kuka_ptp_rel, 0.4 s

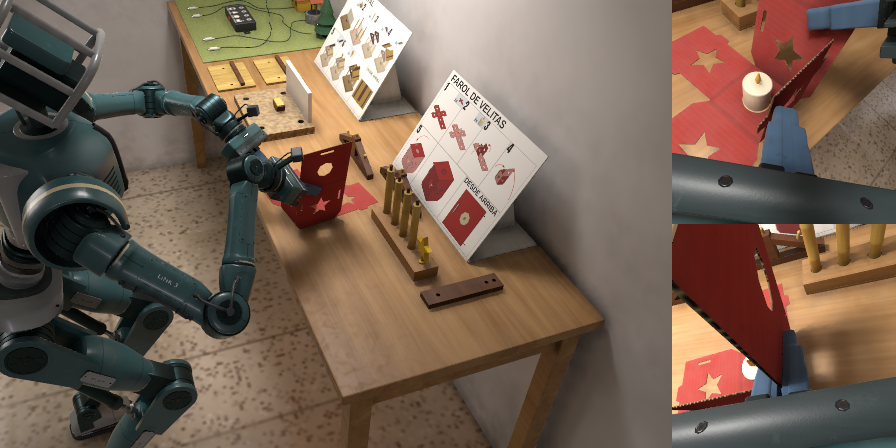R joints 51 33 -42 119 -152 84 53, 557 -130 128, 81 17 -57, 10 -98 -15, 1. L joints 65 35 -63 115 -123 57 22, 497 -13 112, 48 -66 -58, -80 -60 1, 0. Torso joints 267. Base. Camera 96 -1240 1025, 33 70 -64, 91 -40 3

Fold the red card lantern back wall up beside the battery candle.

R: PTP_REL {A1 -1.61, A2 0.92, A3 -0.60, A4 2.67, A5 -3.51, A6 -1.27, A7 1.04}
R: GRIP(0.0)
L: PTP_REL {A1 0.24, A2 3.94, A3 1.58, A4 -3.54, A5 5.39, A6 -1.10, A7 -5.75}
